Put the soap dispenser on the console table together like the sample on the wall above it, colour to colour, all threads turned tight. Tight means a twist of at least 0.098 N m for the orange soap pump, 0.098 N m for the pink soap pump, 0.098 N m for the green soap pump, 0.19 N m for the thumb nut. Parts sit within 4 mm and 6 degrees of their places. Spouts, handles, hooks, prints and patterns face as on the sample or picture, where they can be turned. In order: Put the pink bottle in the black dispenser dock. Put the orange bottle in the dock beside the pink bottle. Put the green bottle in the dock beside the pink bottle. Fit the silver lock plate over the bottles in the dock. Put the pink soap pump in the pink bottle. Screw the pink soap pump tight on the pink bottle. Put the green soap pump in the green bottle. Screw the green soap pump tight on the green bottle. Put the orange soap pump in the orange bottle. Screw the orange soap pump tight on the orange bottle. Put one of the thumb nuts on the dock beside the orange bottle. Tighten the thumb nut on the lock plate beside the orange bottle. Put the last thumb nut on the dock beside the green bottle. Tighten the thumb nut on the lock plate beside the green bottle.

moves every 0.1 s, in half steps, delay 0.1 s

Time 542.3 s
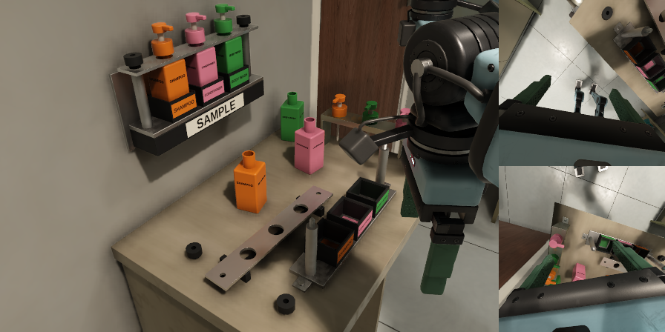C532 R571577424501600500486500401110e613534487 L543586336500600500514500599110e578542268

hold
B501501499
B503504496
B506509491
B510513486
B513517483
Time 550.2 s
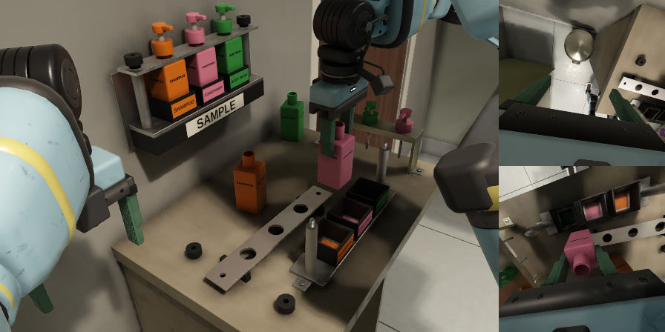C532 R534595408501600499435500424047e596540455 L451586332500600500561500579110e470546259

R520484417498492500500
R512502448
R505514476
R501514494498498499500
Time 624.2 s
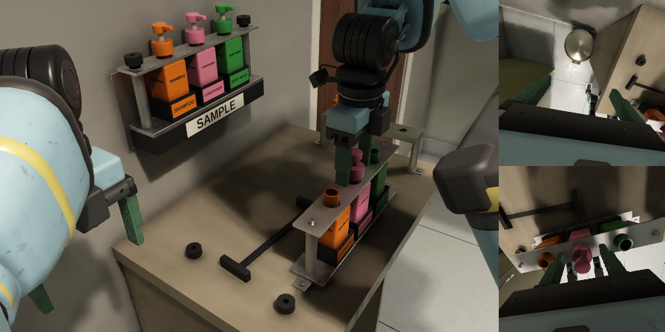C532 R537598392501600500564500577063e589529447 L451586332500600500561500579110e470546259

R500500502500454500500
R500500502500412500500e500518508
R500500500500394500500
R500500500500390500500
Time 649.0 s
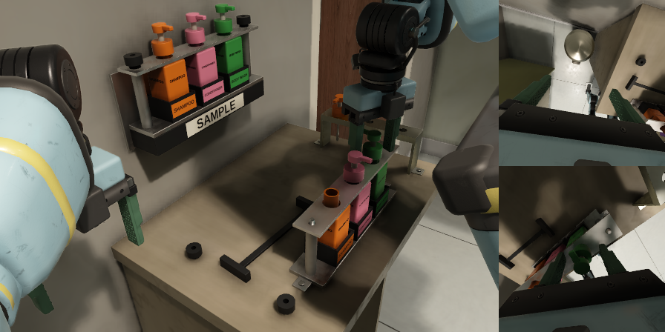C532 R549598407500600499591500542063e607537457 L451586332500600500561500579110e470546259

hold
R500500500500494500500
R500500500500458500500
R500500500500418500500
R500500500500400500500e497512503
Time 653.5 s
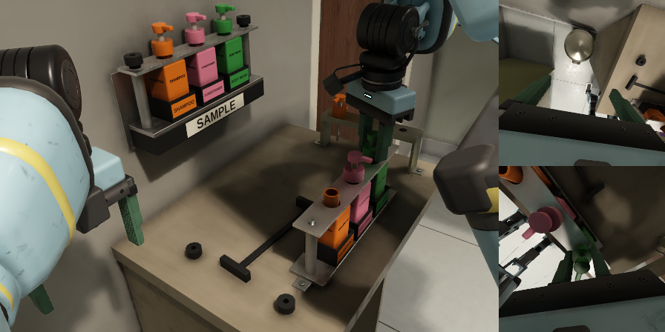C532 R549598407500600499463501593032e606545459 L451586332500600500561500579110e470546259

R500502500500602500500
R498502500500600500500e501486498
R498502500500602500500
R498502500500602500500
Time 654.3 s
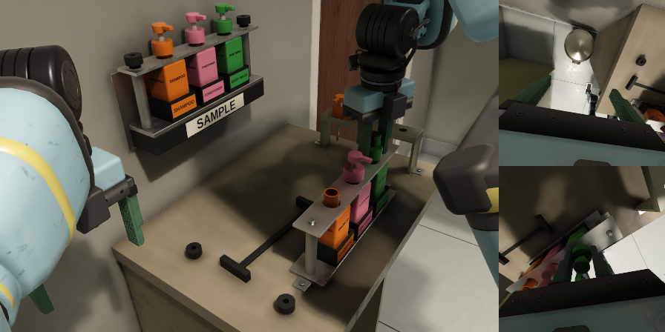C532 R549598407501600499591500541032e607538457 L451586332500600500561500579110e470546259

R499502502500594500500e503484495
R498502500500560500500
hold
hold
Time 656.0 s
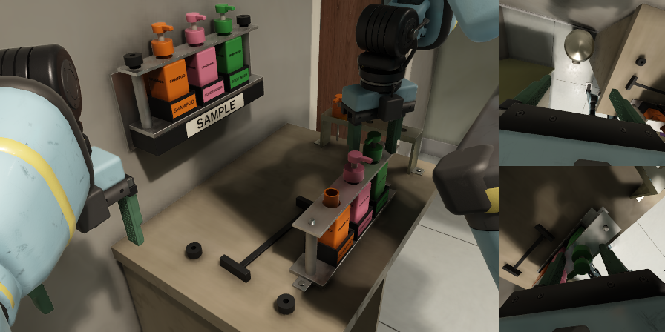C532 R549598408501600499592500539063e607538457 L451586332500600500561500579110e470546259

R500500500500392500500
R500500502500394500500e499510502
R500500500500394500500
R500500500500394502500
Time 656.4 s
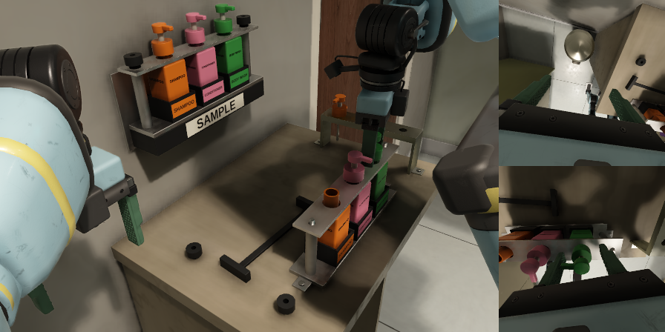C532 R549598408501600499535501594063e607541458 L451586332500600500561500579110e470546259

R500502500500394500500
R500500500500394500500e499512502
R500500500500394500500
R500500500500394500500
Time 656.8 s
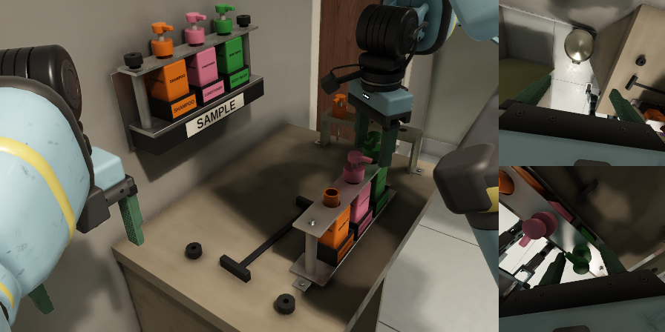C532 R549599408501600499457501590063e606545459 L451586332500600499561500579110e470546259

R500500500500394500500e499512502
R500500500500392500500
R500500500500392500500e498506500
R498500500500394500500
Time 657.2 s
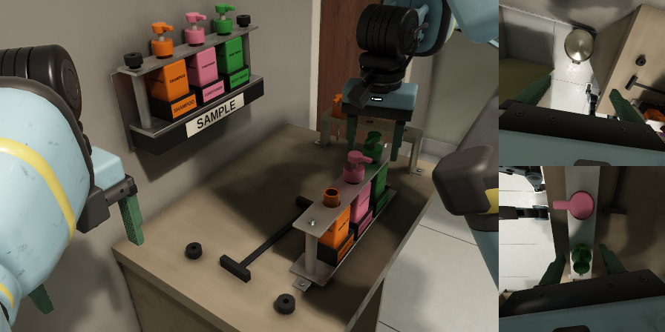C532 R549598408500600499405501531063e605548459 L451586332500600500561500579110e470546259

R498500500500394500500
R500500500500394500500
R500500500500394500500e500508502
R500500500500394500500
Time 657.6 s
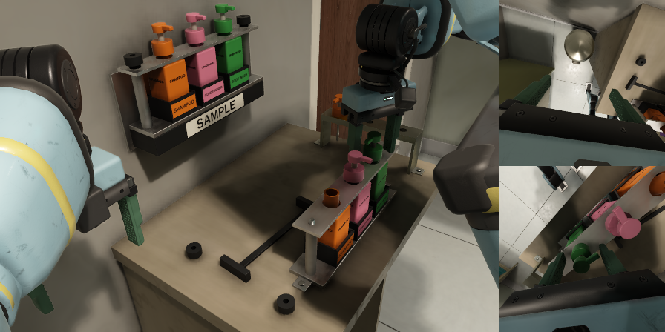C532 R549598408501600499412500453063e605551460 L451586332500600500561500579110e470546259

R500500500500392500500
R500500498500394500500e499512502
R500500500500394500487
R500500500500392500500
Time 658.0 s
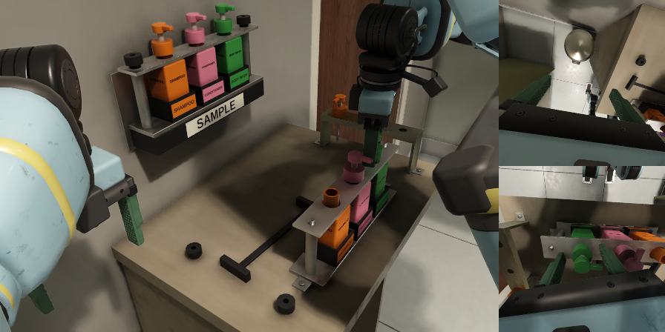C532 R549598408500600499472499404063e604553460 L451586332500600500561500579110e470546259

R500500500500418500500e498508500
R500502500500460500500
hold
R500500500
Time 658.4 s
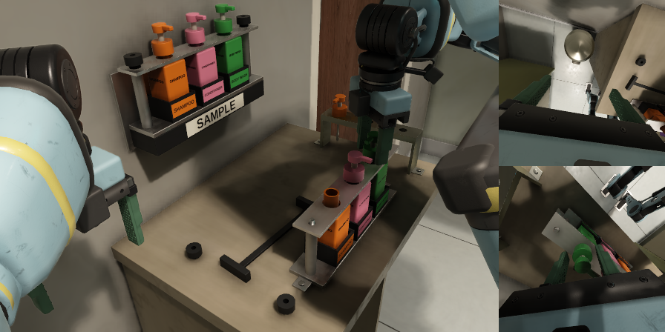C532 R549598408501600499530499405050e604555460 L451586332500600500561500579110e470546259

R500500500500502500478
hold
R500500500
hold
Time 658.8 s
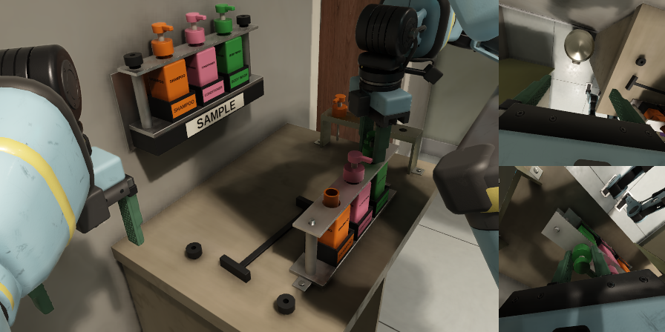C532 R549599408501600499530499404033e604555460 L451586332500600500561500579110e470546259

hold
R500500500500500500494
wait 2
R500500500500544500500
R500500500500590500500e502490500
R500500500500608500500
R500500500500608500500e504486501
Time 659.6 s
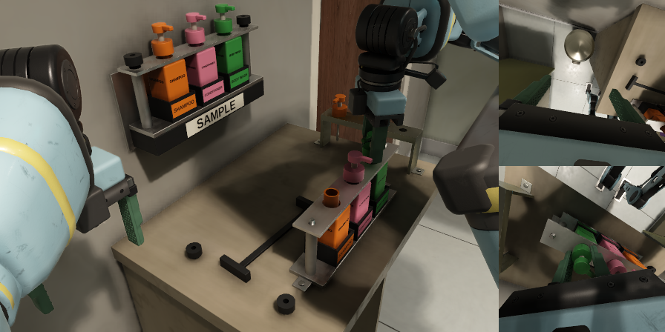C532 R549599408500600499497499400032e604554460 L451586332500600500561500579110e470546259

R500500500500608500500
R500500500500608500500
R500500500500608500500e504486499
R500500500500610500500
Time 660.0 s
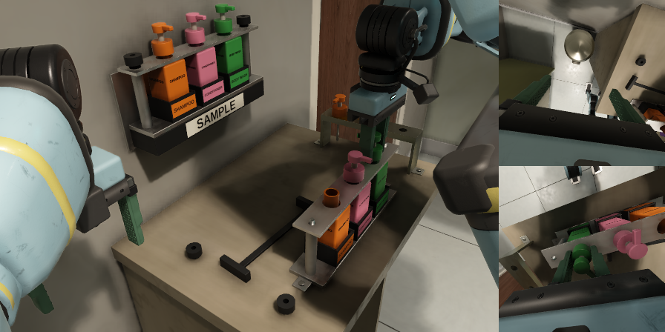C532 R549599408501600499425500434032e605552460 L451586332500600500561500579110e470546259

R500500500500610500500
R500500500500608500500e506486501
R500500500500608500500
R500500500500610500500
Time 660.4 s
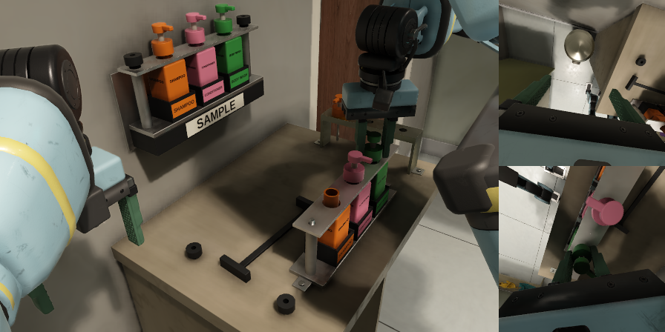C532 R549599408501600499400501510032e605548459 L451586332500600499561500579110e470546259

R500500500500610500500e506482499
R500500500500608500500
R498500500500608502500
R498500500500608500500
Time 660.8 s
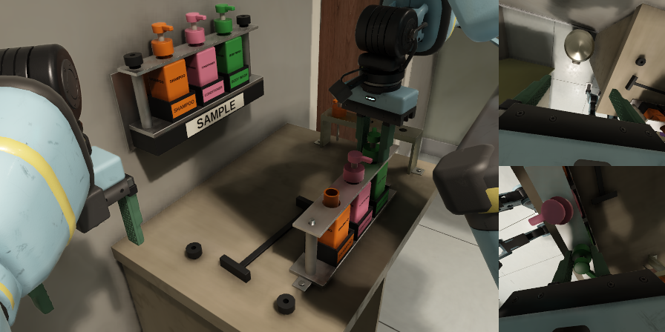C532 R549599407501600499440502580032e606545459 L451586332500600500561500579110e470546259

R500500500500608500500e503484497
R500500500502608500500
R500500500502608500500
R500500500500608500500e503482495
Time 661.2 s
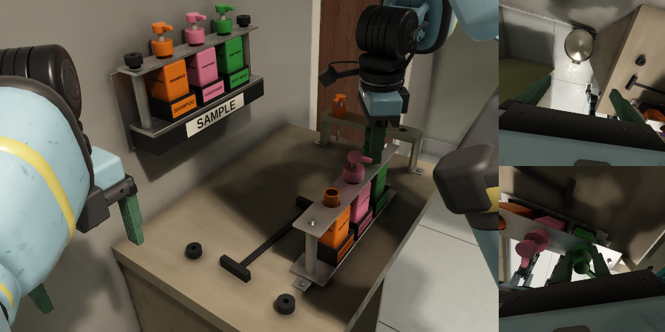C532 R549599407501600499516501599032e606543459 L451586332500600500561500579110e470546259

R500500500500610500500
R500500500500602500500
R498500500500562500500
R499500502502524500500
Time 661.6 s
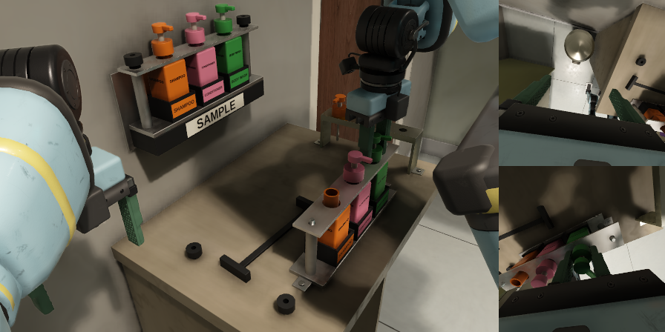C532 R549599407501600498582500557032e607540458 L451586332500600500561500579110e470546259

hold
hold
R499500502502510500500
R499500502502520500500
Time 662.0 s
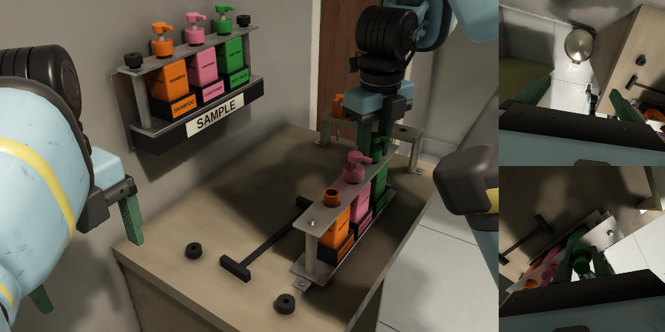C532 R549599407501600498588500548032e607540458 L451586332500600500561500579110e470546259

R500500502502524501500e501492498
R500500502502524501500
R499500502500516500500
hold
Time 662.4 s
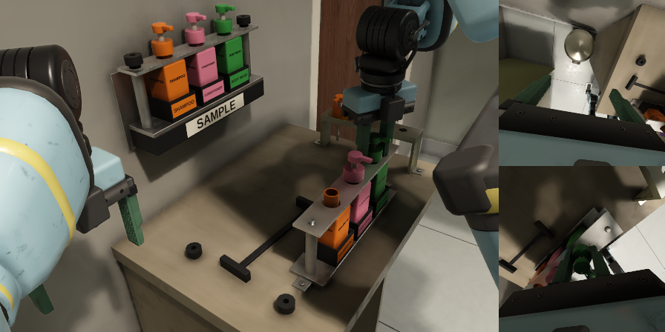C532 R549599407500600499594500535033e607539457 L451586332500600500561500579110e470546259

R500500502500504500500
hold
R500500502500504500513
hold
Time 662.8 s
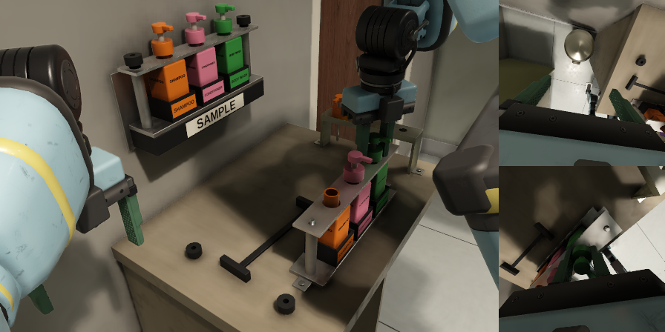C532 R549599407501600499595500532033e607539458 L451586332500600500561500579110e470546259

R500500500
hold
hold
hold
R500490500
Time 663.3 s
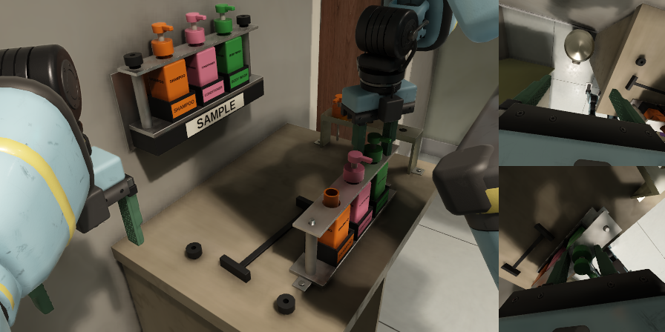C532 R549599407501600499595500531045e607539458 L451586332500600500561500579110e470546259

R500476500
R500454500
R499440506500494500500
R499450537502472500500e523488501
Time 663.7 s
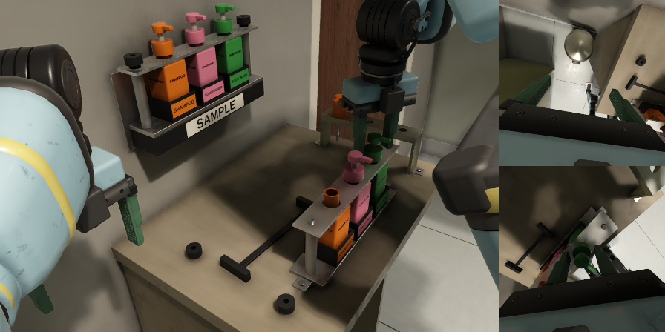C532 R549594407500600499595500531045e608536457 L451586332500600500561500579110e470546259

R496470569502446500504e533506509
R494490588500432500500e539526516
R494502596500424500500e537534516
R492504598500422500500e534528513
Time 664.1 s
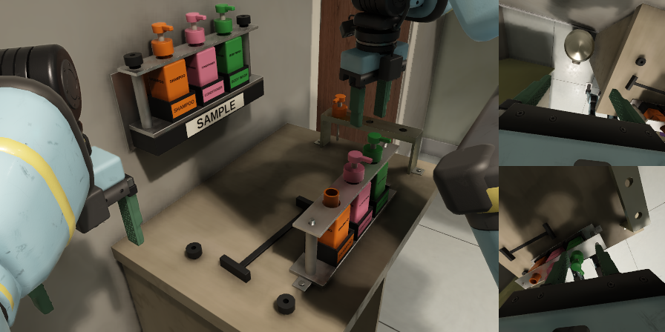C532 R548586420501600499579500561049e614537459 L451586332500600500561500579110e470546259

R492504596500422500500
R494506598502422501500
R494506598502422501500
R493506594502422500500
